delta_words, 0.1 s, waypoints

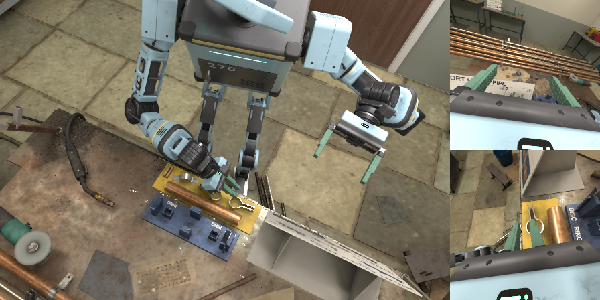R 117 1075 502, 70 67 -25, -33 0 -94, 20. L 327 699 400, -51 29 -81, -85 -3 53, 110. Base. Camera 1148, 7 85 52, 100 -8 0

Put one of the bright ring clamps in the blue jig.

R right 2 down 9 away 1 tipaway 0 L right 0 tipaway 0 B500500500
